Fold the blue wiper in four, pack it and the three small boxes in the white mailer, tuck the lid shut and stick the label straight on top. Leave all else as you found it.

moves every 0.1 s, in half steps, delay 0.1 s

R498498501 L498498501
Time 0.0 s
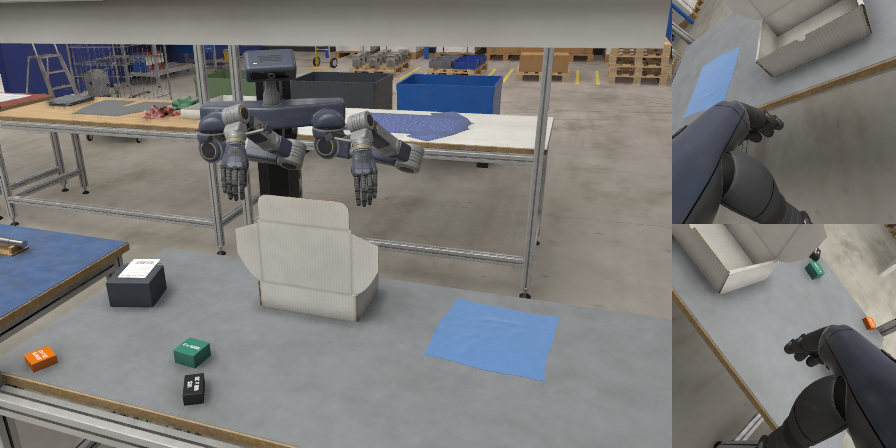C521 R424644701500600500503500400096t515488623i521606624m504606625r487607622l472604602e457637776 L515654708500600500497500600096t515512623i521394624m504394625r487393622l472396602e561644780

R498494501 L498494501
R497480504e500482500 L497480504e500482500
R497464504e500466500 L497464504e500466500
R497452504e499456498 L497450504e499456498
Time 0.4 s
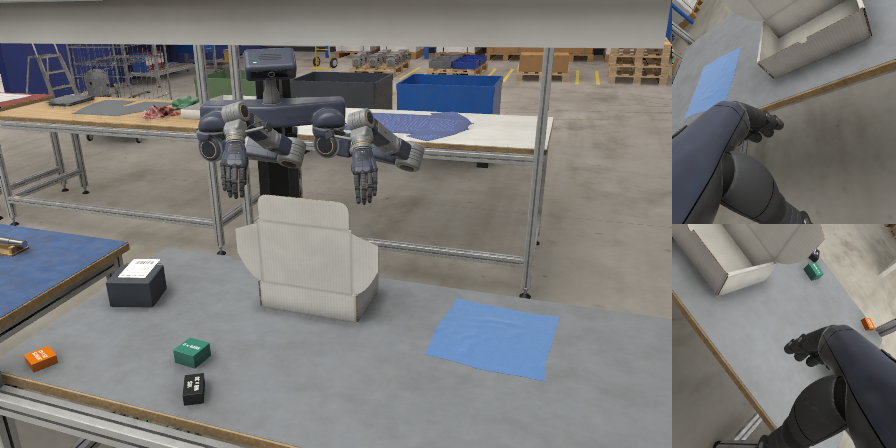C521 R424640701500600500503500400096t515488623i521606624m504606625r487607622l472604602e457633776 L515649708500600500497500600096t515512623i521394624m504394625r487393622l472396602e561640779

R497450502e498454497 L498448501e499454498
R498452501e499454498 L498452501e499456498
R498456501e500456500 L498456501e499458498
R499462503e500462500 L497460502e500462500
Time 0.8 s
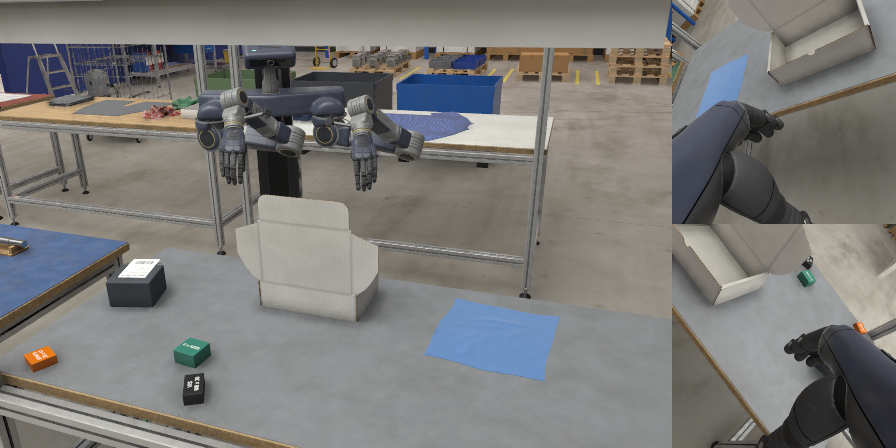C521 R424629701500600500503500400096t515488623i521606624m504606625r487607622l472604602e457623776 L515639707500600500497500600096t515512623i521394624m504394625r487393622l472396602e561630779

R497476504e501472502 L497474502e500470504
L499490503e500488504
R498498501 L499498503
hold
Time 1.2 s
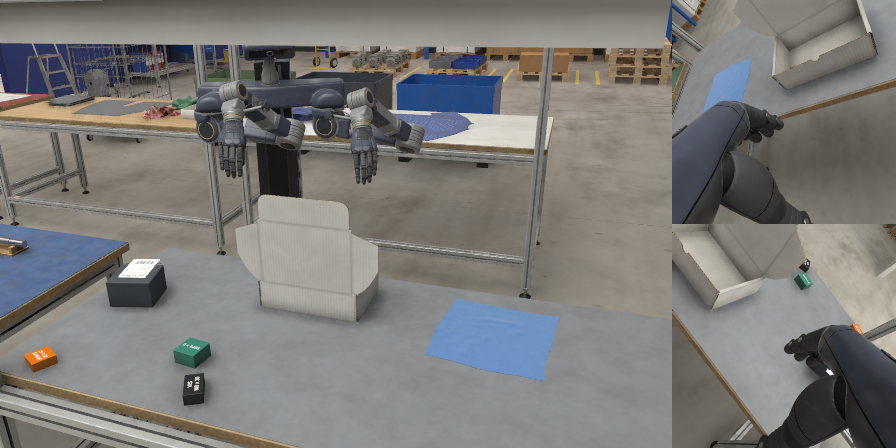C521 R424626701500600500503500400096t515488623i521606624m504606625r487607622l472604602e457619776 L515636708500600500497500600096t515512623i521394624m504394625r487393622l472396602e561627780

hold
hold
hold
R496494500497502499500
R490486494494504497500e496504489
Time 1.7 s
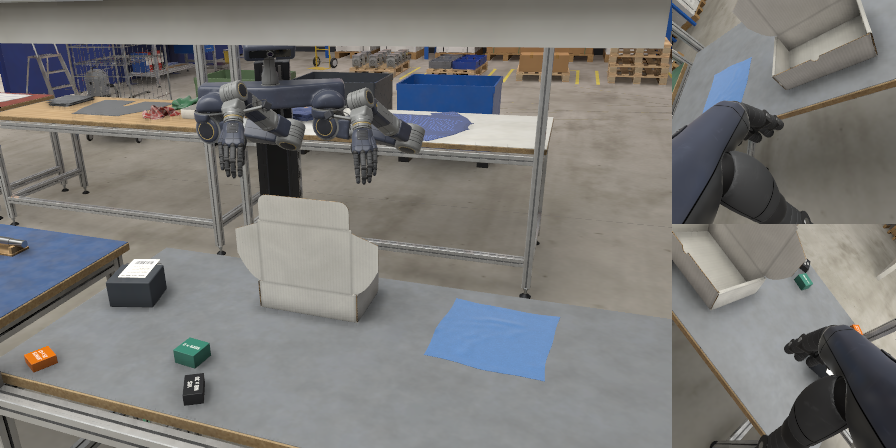C521 R424626700500600500503500400096t515488623i521606624m504606625r487607622l472604602e457619776 L515636708500600500497500600096t515512623i521394624m504394625r487393622l472396602e561627780

R484476488488508495500e491508480
R478468485483512491500e491516475
R474458482478514489500e487518468
R470446480474514490500e477520455
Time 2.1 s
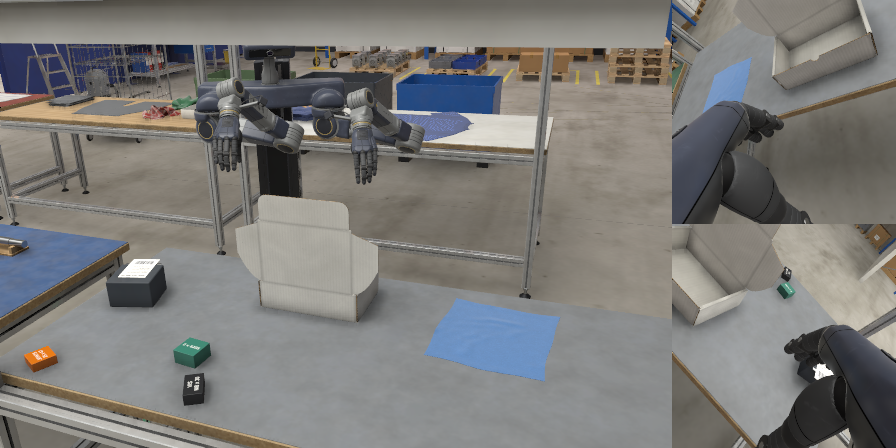C521 R420619696505599487494488401096t515488623i521606624m504606625r487607622l472604602e455622770 L515636708500600500497500600096t515512623i521394624m504394625r487393622l472396602e561627780

R469432478470514487500e475520452
R469428481465514487500e469524449
R469422485461514487500e462530444
R475414491459512488500e451532438
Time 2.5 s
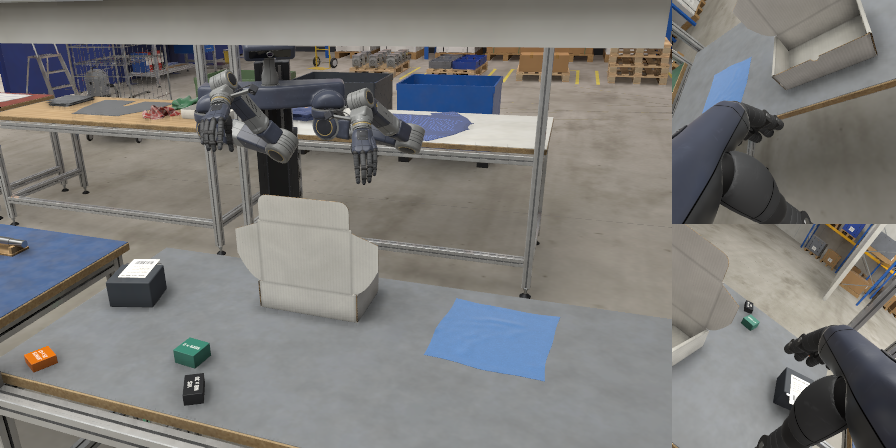C521 R414603691511592462482464409096t515488623i521606624m504606625r487607622l472604602e448627759 L515636707500600500497500600096t515512623i521394624m504394625r487393622l472396602e561627780

R482414496458508491500e444534437
R491418505458502494500e439536440
R505424513458496498500e431538442
R520436519462492501500e424536446
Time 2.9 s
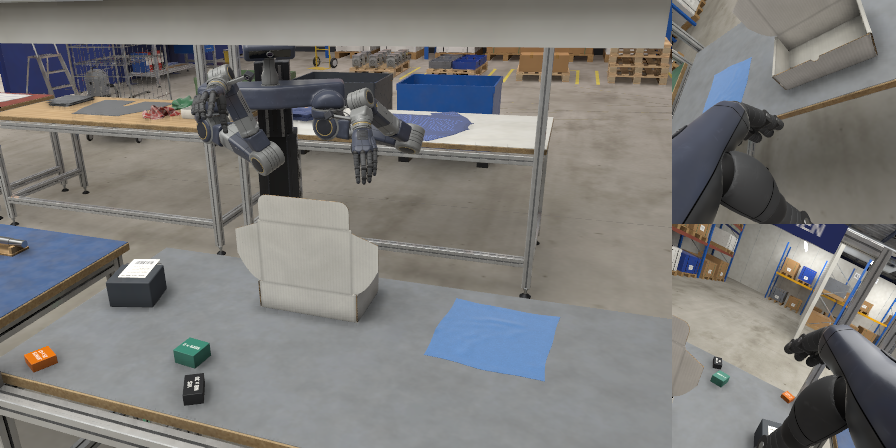C521 R413584690513575435478438425096t515488623i521606624m504606625r487607622l472604602e434634746 L515636707500600500497500600096t515512623i521394624m504394625r487393622l472396602e561627780

R533454523466486505500e414540449
R548476524473482508500e408540455
R555494524479478512500e405534461
R552500524483478514500e400520464
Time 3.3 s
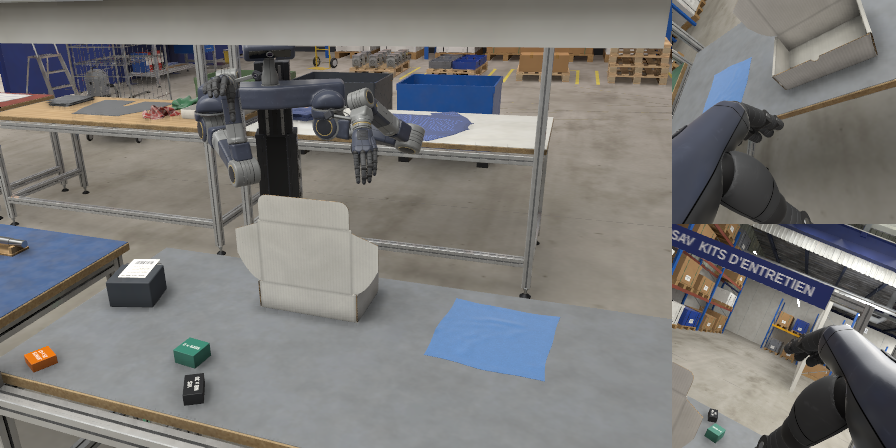C521 R423577694517560422491422438096t515488623i521606624m504606625r487607622l472604602e415642736 L515636708500600500497500600096t515512623i521394624m504394625r487393622l472396602e561627780

R548504521485480515500e392508466
R546520518491480517500e389500473
R544542512499480519500e389500482
R539566508506480519500e390498492
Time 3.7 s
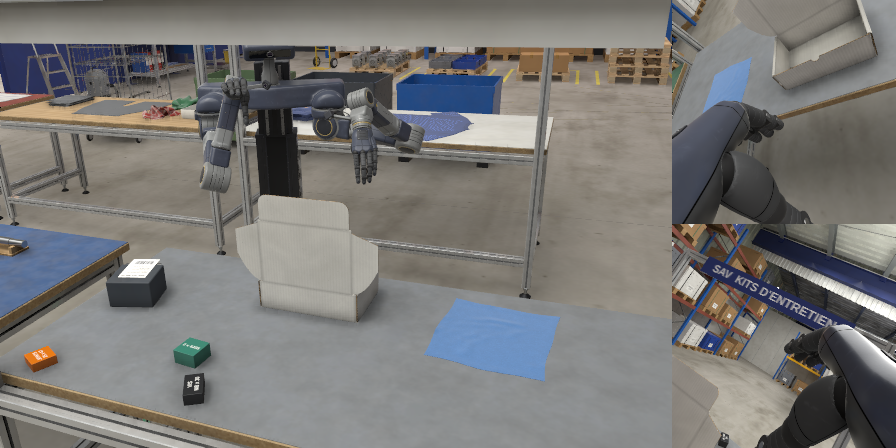C521 R434582697520557421511418443096t515488623i521606624m504606625r487607622l472604602e392642730 L515636708500600500497500600096t515512623i521394624m504394625r487393622l472396602e561627780

R530588504515482519500e391498501
R517604502524486519500e396496507
R505612504529490516500e405496514
R492618507534494515500e412496519
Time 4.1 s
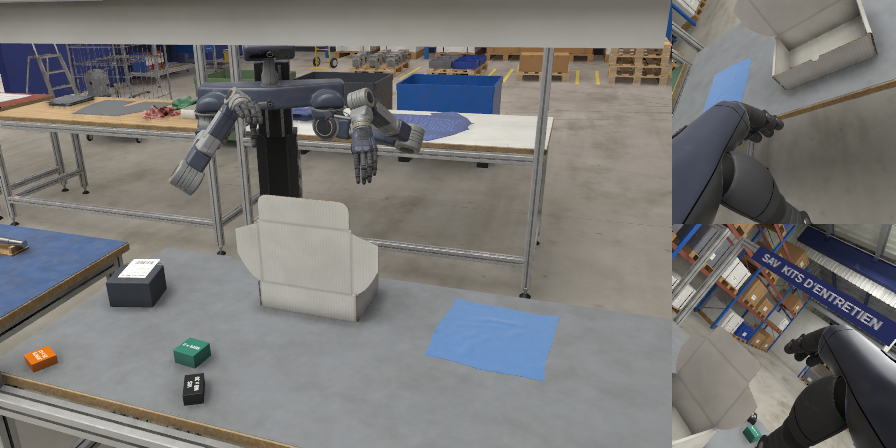C521 R439605698519572433528431433096t515488623i521606624m504606625r487607622l472604602e369641731 L515636707500600500497500600096t515512623i521394624m504394625r487393622l472396602e561627780

R483620510536496514500e418496525
R476616514536500512500e423496527
R469608518537502509500e433494528
R466596521535504506500e440494529
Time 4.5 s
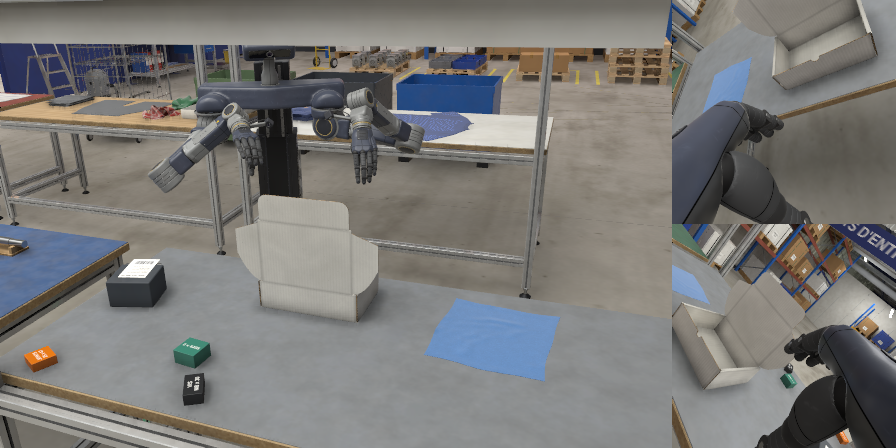C521 R434632701512589455533454418096t515488623i521606624m504606625r487607622l472604602e353640737 L514636708500600500497500600096t515512623i521394624m504394625r487393622l472396602e561627780

R467584523532506505500e453496526
R470572524528506505500e463496523
R473558522523506503500e470496519
R478542517517506502500e477496515
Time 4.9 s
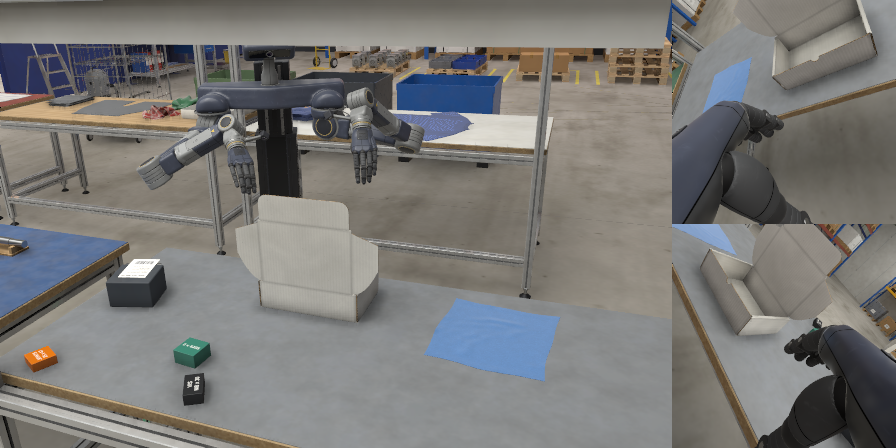C521 R427649707507596475530474408096t515488623i521606624m504606625r487607622l472604602e344640742 L514636708500600500497500600096t515512623i521394624m504394625r487393622l472396602e561627780

R486526512513504502500e486498508
R493512508e493498504
R496504505
hold
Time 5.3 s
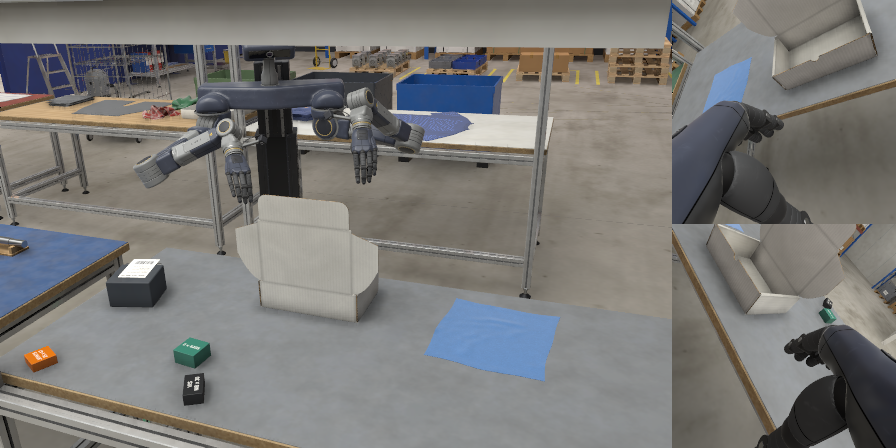C521 R425653709506598480529479407096t515488623i521606624m504606625r487607622l472604602e342639744 L514636707500600500497500600096t515512623i521394624m504394625r487393622l472396602e561627780

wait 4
R499498503
hold
hold
hold
B501502499
B504506498
B507512496
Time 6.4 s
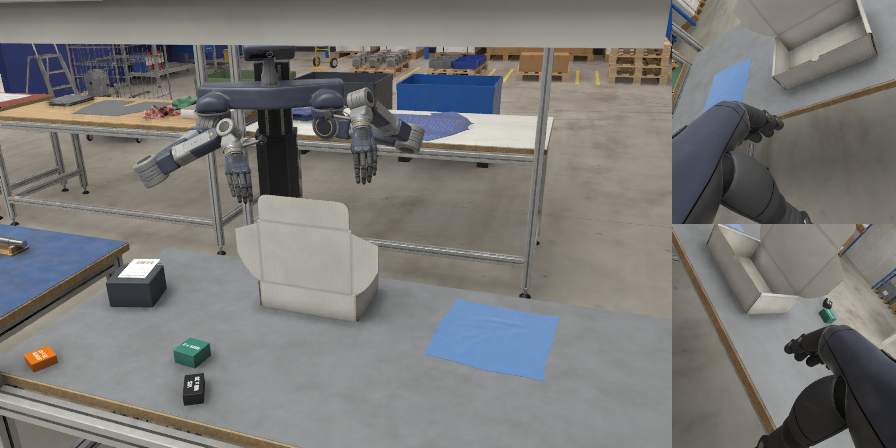C521 R425652709506598480529479407096t515488623i521606624m504606625r487607622l472604602e342639743 L514636707500600500497500600096t515512623i521394624m504394625r487393622l472396602e562627779

B510518493
B513524491
B517529489
B520533487
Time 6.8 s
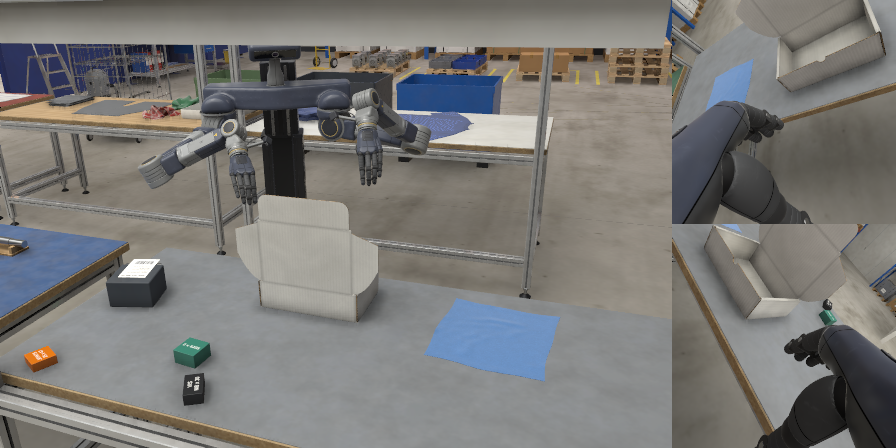C521 R431652704506598480527479406096t515488623i521606624m504606625r487607622l472604602e351639740 L521636701500600500499500600096t515512623i521394624m504394625r487393622l472396602e571627770

B523538485
B525542484
B527546482
B529550481
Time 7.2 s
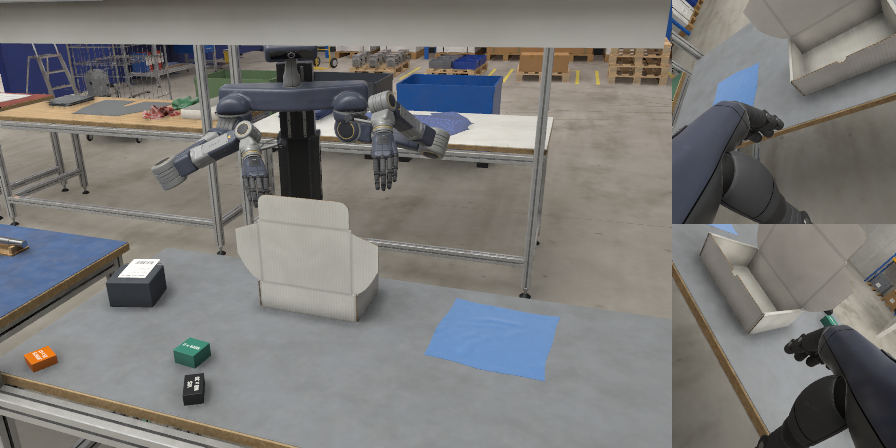C521 R443653695505598480522479405096t515488623i521606624m504606625r487607622l472604602e365639734 L532636687500600500504500600096t515512623i521394624m504394625r487393622l472396602e587627753

B532554479
B534556478
B535558478
B535560477
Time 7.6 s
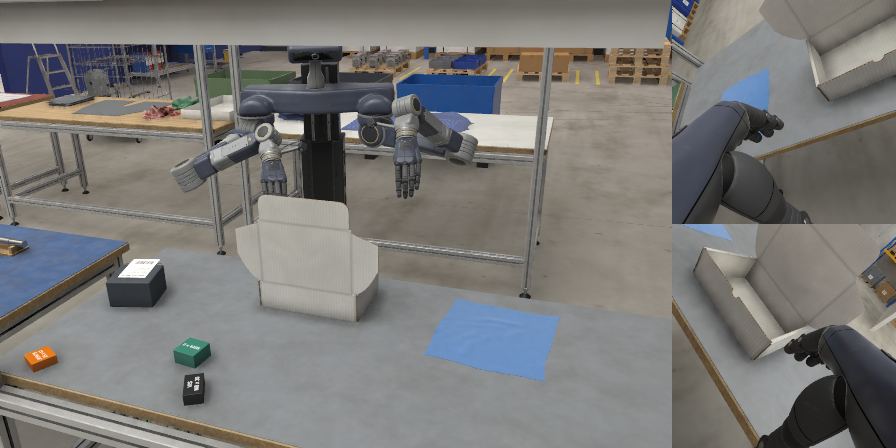C521 R460652681503598479516479404096t515488623i521606624m504606625r487607622l472604602e384639725 L548636668500600500510500599096t515512623i521394624m504394625r487393622l472396602e607627729

B536561476
B537562476
B537562477
B537562476
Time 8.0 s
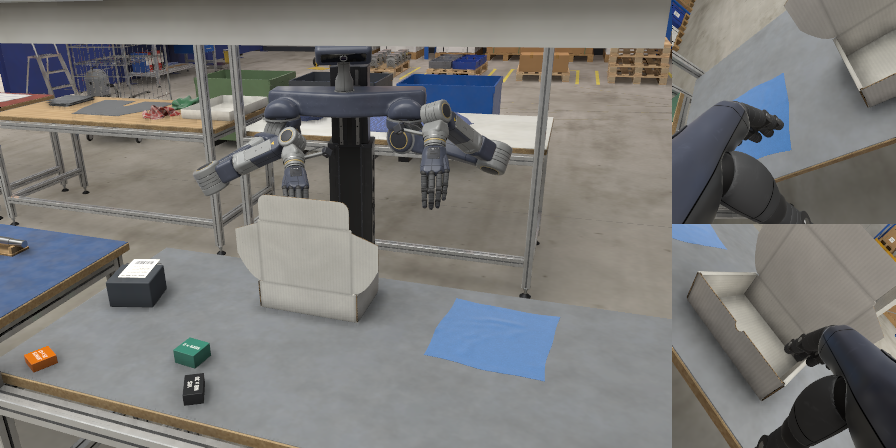C521 R479652662502598479508479403096t515488623i521606624m504606625r487607622l472604602e405639714 L566636641500600500518500598096t515512623i521394624m504394625r487393622l472396602e627627702

B536561476
B535559477
B534557478
B533555479
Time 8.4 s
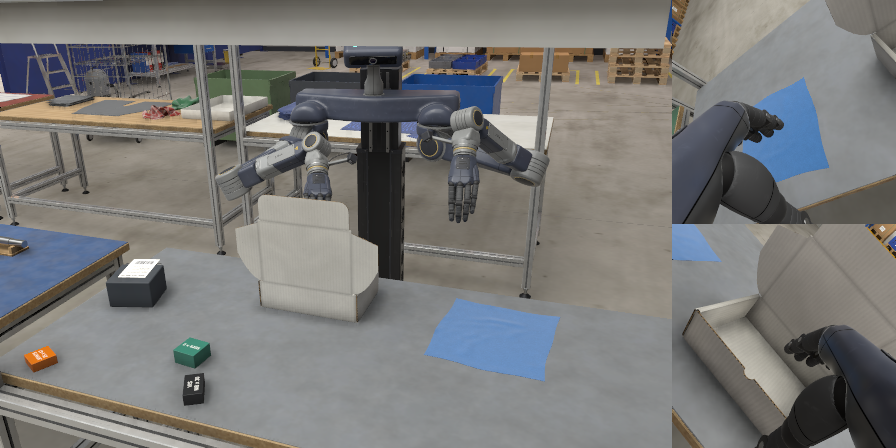C521 R492652646500598479502479402096t515488623i521606624m504606625r487607622l472604602e424639701 L578636621500600500524500597096t515512623i521394624m504394625r487393622l472396602e645627674

B531552480
B529549481
B527546483
B525541484
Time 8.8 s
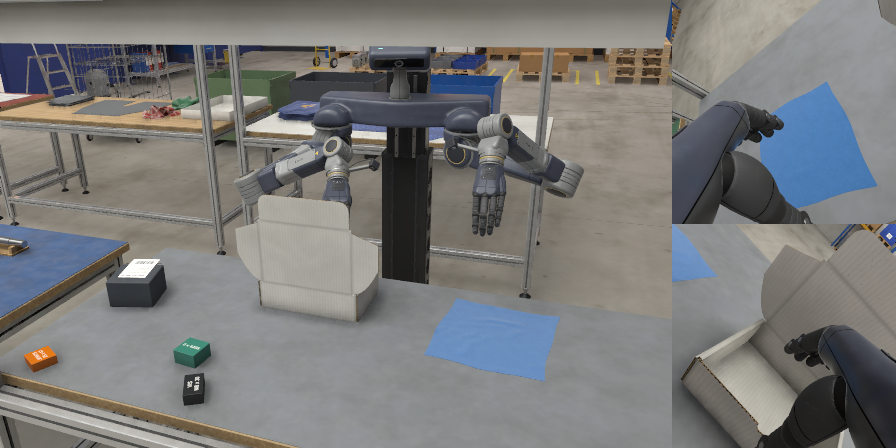C521 R504653631499598479496479402096t515488623i521606624m504606625r487607622l472604602e439639690 L588636599500600500530500595096t515512623i521394624m504394625r487393622l472396602e658627649

B522536486
B518532488
B515527490
B512522491
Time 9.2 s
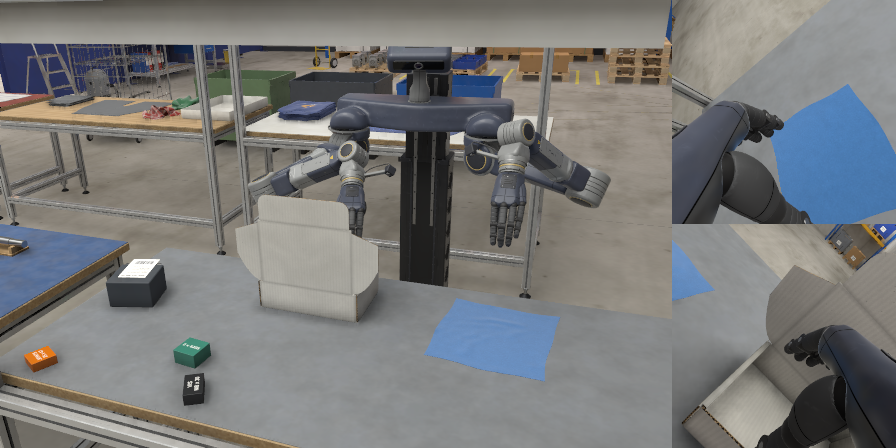C521 R512653619498598479492479402096t515488623i521606624m504606625r487607622l472604602e448639682 L595636585500600500534500594096t515512623i521394624m504394625r487393622l472396602e665627633

B509516494
B506510496
B503504498
hold
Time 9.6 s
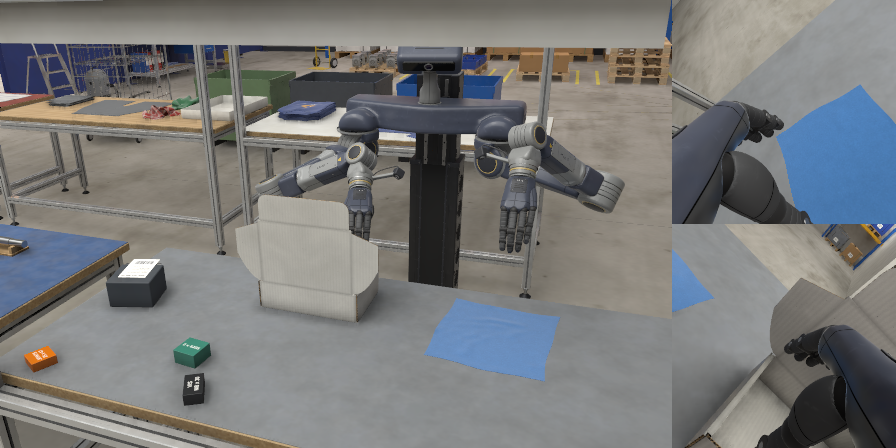C521 R515653615498598479491479403096t515488623i521606624m504606625r487607622l472604602e451639679 L597636579500600500536500593096t515512623i521394624m504394625r487393622l472396602e668627627

hold
hold
hold
hold
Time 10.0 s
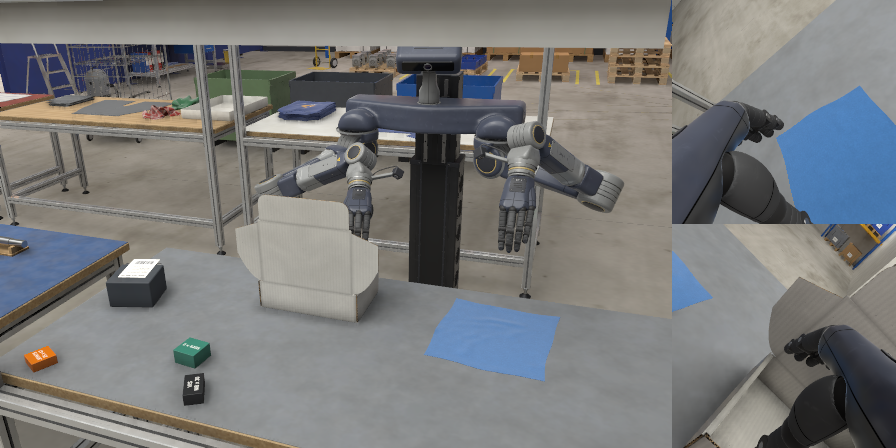C521 R515652615498598479491479403096t515488623i521606624m504606625r487607622l472604602e451639679 L597636579500600500536500593096t515512623i521394624m504394625r487393622l472396602e668627627

hold
hold
R519504489502502499500t500502501i500498501m500498500r500498500l500498501 L506514494500504500500t500498501i500502501m500502500r500503500l500502501
R543510474506506499500t500510501i500490501m500489500r500489500l500492504 L514532483500508500500t500490501i500510501m500511500r500511500l500508504
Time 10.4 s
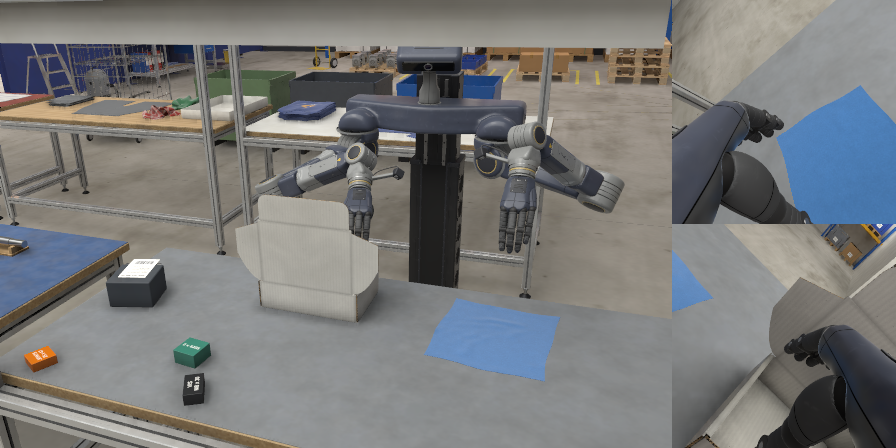C521 R515653615498598479490479403096t515488623i521606624m504606625r487607622l472604602e453639677 L597636579500600500536500593096t515512623i521394624m504394625r487393622l472396602e668628628

R566518458509508500500t500511501i500489501m500488500r500488500l500492504 L523550471500512500500t500489501i500511501m500512500r500512500l500508504
R580522451509510500500t500513500i500488500m500488500r500489500e568482412 L529562466500514500500t500487500i500512500m500512500r500512500
R585522448510510497500t500506500i500497500m500499500l501495502 L529566466500516500500t500494500i500503500m500501500r500505500l501505502
R585522448510510497500t500511501i500495501m500497500r500494500l501494503 L528564464500516500500t500489501i500505501m500504500r500506500l501507503e505540525
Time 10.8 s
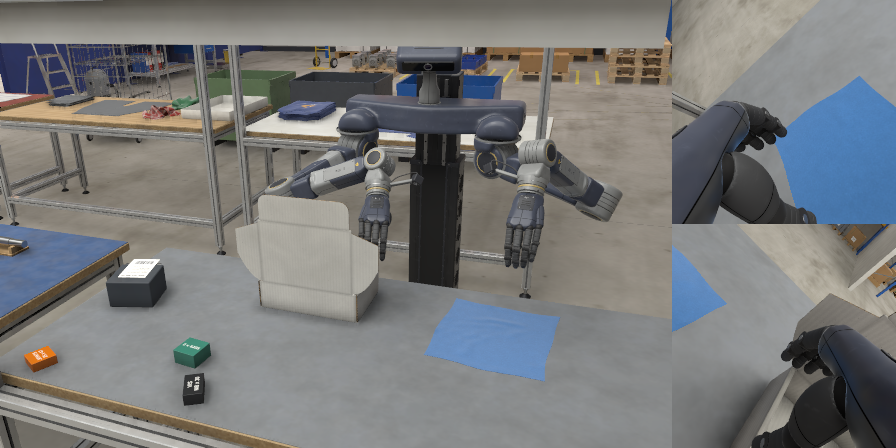C521 R533658603498599488483488402074t515503624i521591626m504593625r488592622l472595607e467636659 L603650571500600501546499589074t515497624i521409626m504407625r488408622l472405607e669638633

R585522448510510497500t500504500i500497500m500496500r500497500l500494502 L526564465497516499500t500496500i500503500r500503500
R585522448508510498500r500496500 L525564467497516499500m500505500r500504500
R584522449508510498500i500498499m500495500e593488453 L521552472500512500500i500502499m500505500
R582522450510510497500t500508500i500497500m500498500e590484461 L516538480500510500500t500492500i500503500m500503500
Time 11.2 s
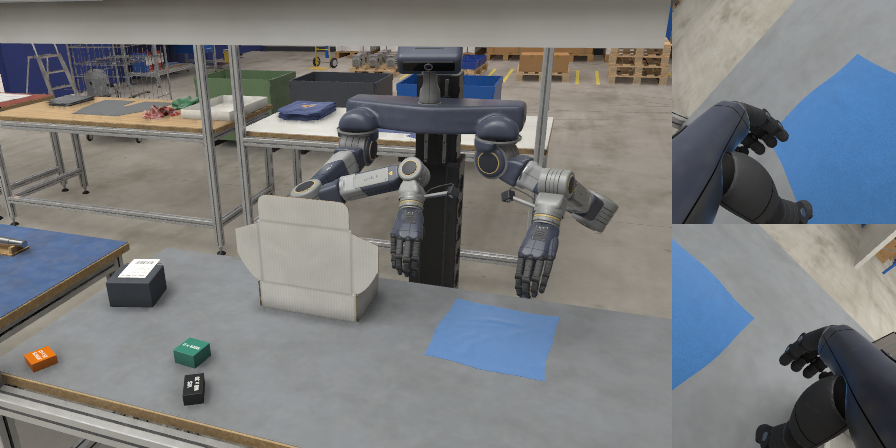C521 R549662593499600495476495403066t515507624i521588626m504589625r488588622l473586610e487634646 L608662564500600501555499583066t515493624i521412626m504411625r488412622l473411609e669646637

R568518457507510496500t501523498i500490500m500494499 L509518491t501477498i500510500m500506499
R548512471505506497500t500499500i500499500m500499500l500502499 L502504499t500501500i500501500m500501500
R523504485
R505500497
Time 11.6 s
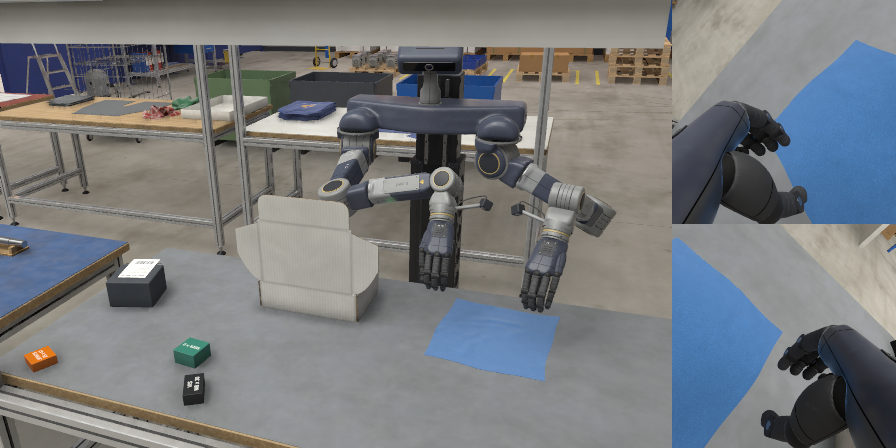C521 R563666585500600501471501404053t516516624i521583625m504585625r488587622l473585610e501632642 L610666561500600501558499581053t516484624i521417625m504415625r488413622l473411609e669647637

Rl499504499 Lm500499500
Rt500498500 Lt500502500
Rl499503499
Rl499503499
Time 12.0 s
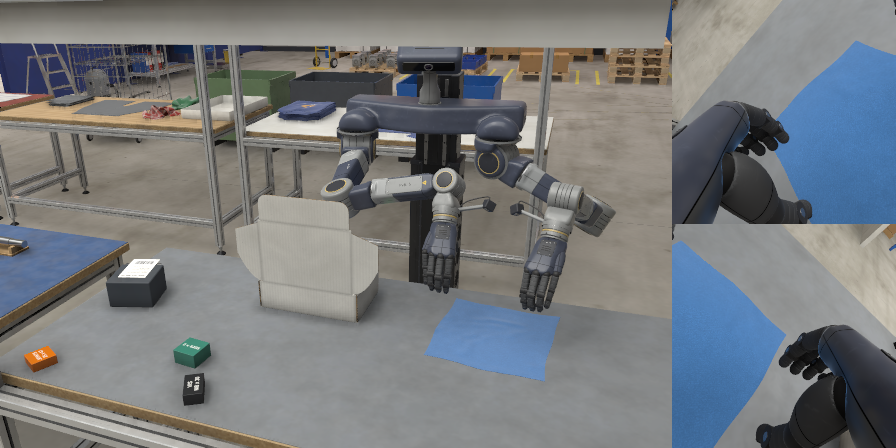C521 R563666585500600501471501404063t515508624i521586625m504586625r488587622l473587610e500632642 L609666562501600501558499581063t515492624i521414625m504414625r488413622l473411609e669647637

R499498503500502500500l499502499
L498496505
hold
Rl500502499
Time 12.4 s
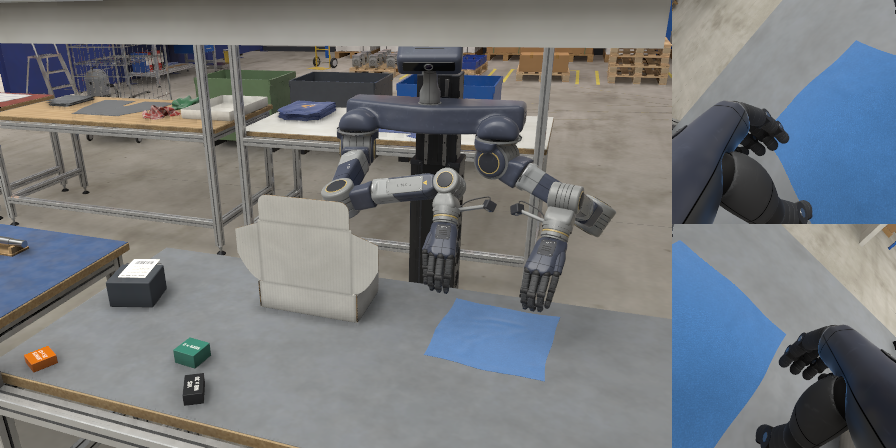C521 R563666585500600501470501405063t515508624i521586625m504586625r488587622l473585610e501632642 L609666562500600501558499581063t515492624i521414625m504414625r488413622l473411609e669647638

hold
hold
R502518492l500502499 L501516493
R505540481500498500500 L504538482
R508560470 L508560470500498500500
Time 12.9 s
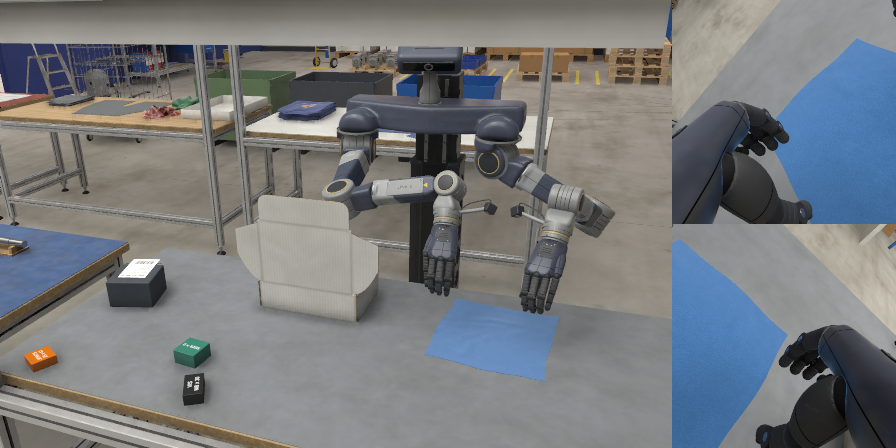C521 R564671583500600501470501405063t515508624i521586625m504586625r488587622l474583611e502634642 L610670560501600501558499581063t515492624i521414625m504414625r488413622l473411609e668649638

R509570463l499504499e520520503 L511572466e485524502
R508568470 L509568475e489522504
R504556482497498499500 L504556486
R502542495 L500540496
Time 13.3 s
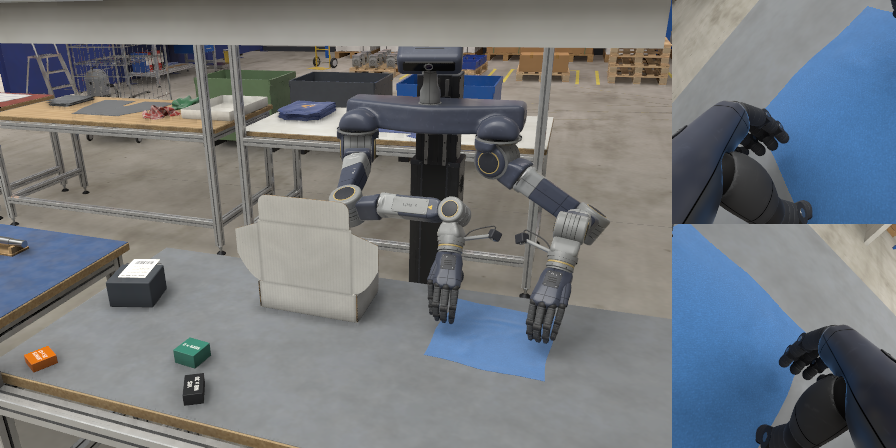C521 R566685576500600501471501404063t515508624i521586625m504586625r488587622l474584611e506639643 L612685554500600501557499582063t515492624i521414625m504414625r488413622l473411609e665654639

R500526500 L498524501
R499512503 L499510503
hold
hold
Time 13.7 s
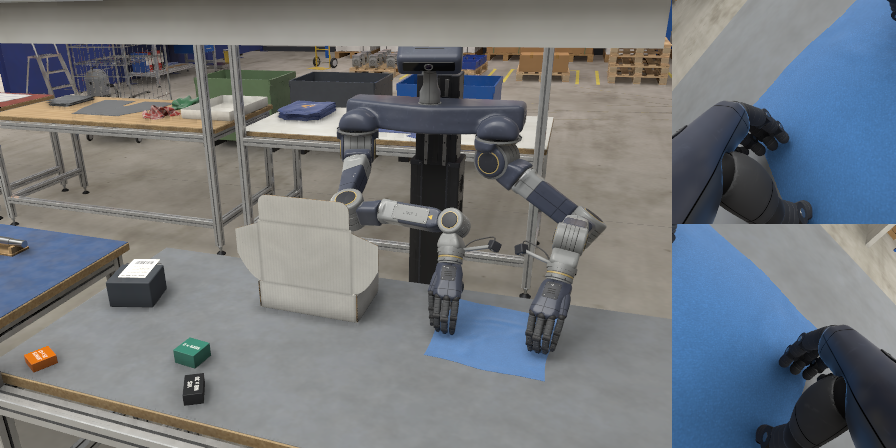C521 R566689575500600500472500404063t515508624i521586625m504586625r488587622l474584610e506641643 L612688554501600501557499582063t515492624i521414625m504414625r488413622l473411609e664656639

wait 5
R497500502 L498502501
R497504502 L498504501
R499506503 L499506503
R499504503 L499504503
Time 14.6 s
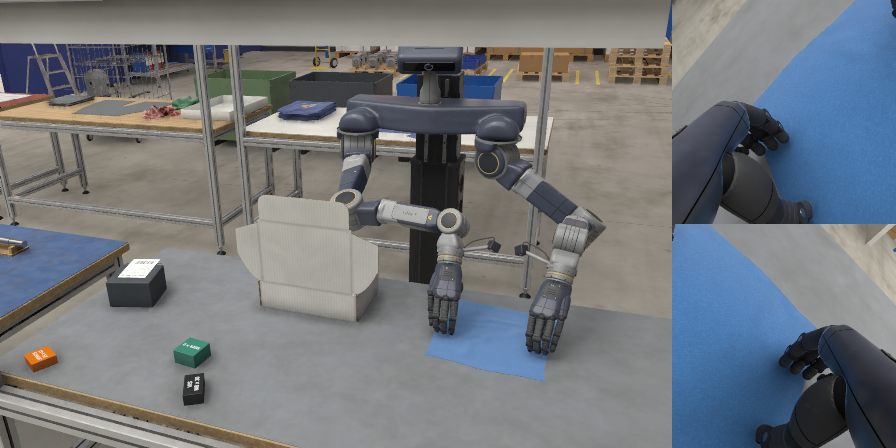C521 R565689575500600500472500404063t515508624i521586625m504586625r488587622l474584610e506641644 L612689553501600501557499582063t515492624i521414625m504414625r488413622l473411609e664657640

R499504503 L499504503
hold
hold
hold
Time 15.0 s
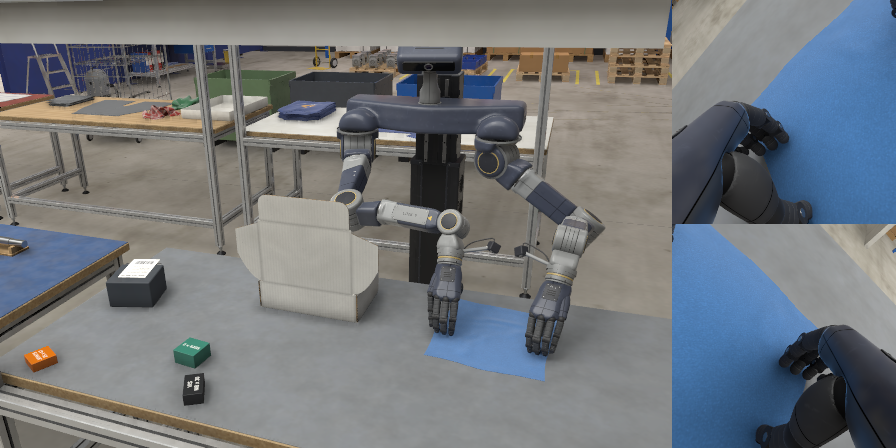C521 R565690575500600500472500404064t515507624i521586625m504586625r488587622l474584610e506641644 L612690553500600500557500582064t515492624i521414625m504414625r488413622l473411609e664657640

R499506503 L499504503i500499500
R499508503 L499508503m500500501
R500510504
Rm500501501
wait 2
Rt500505500i500495500m500495501r500495500l499502499 L499510503t500495500i500505500m500505500r500505500l500503500
Rm500495500
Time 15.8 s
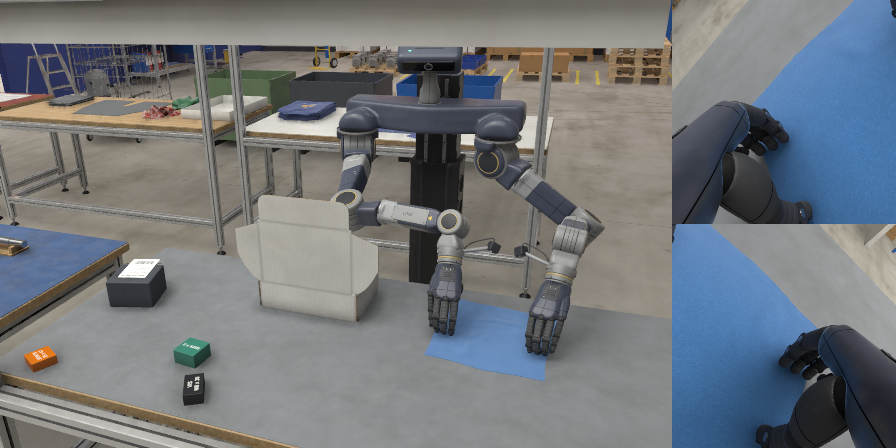C521 R565690575500600500472500404063t515508624i521586625m504586625r488587622l474584610e506642644 L612690553500600499557500582064t515493624i521414625m504414625r488413622l473411609e664657640

R499512503i500495500r500495500l499502499 Li500505500r500505500l499503500
Rt500505500i500495500m500495500r500495500l499503498 L501510502t500495500i500505500m500505500r500505500l499504500
Ri500495500m500495500r500495500l499503498 Lt500495500i500505500r500505500l500504500
Ri500495500r500495500l499505498 Li500505500m500504500r500505500l500504500
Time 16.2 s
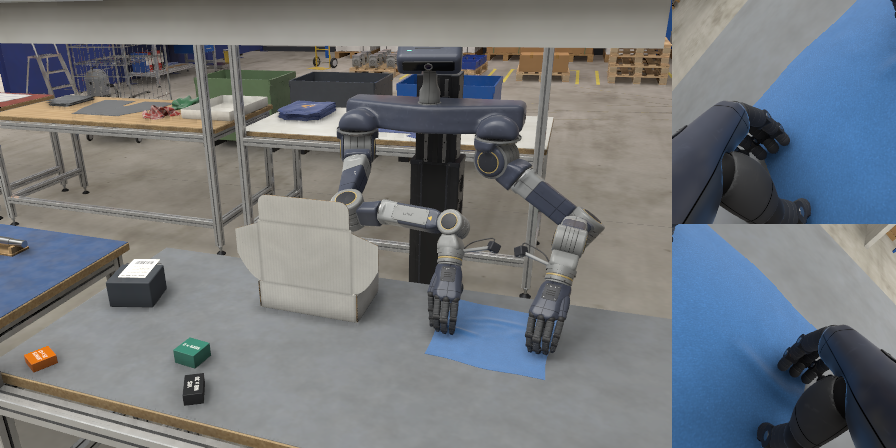C521 R566690575500600500472500404055t515511624i521580625m504581625r488580622l474583611e506642644 L612690553500600500557500582056t515489624i521418625m504420625r488420622l472417610e664657640

Rt501505500i500495500m500496500r500495500l499508498 Lt501495500i500505500m500504500r500505500l500504500
R499510503i500495500m500496500r500495500 Li500505500m500504500r500505500l500504500
Rt501505500i500495500m500496500r500495500 Lt501495500i500505500m500504500r500505500l500504500
Rt500505500i500495500m500496500r500495500 Lt500495500i500505500m500504500r500505500l500504500
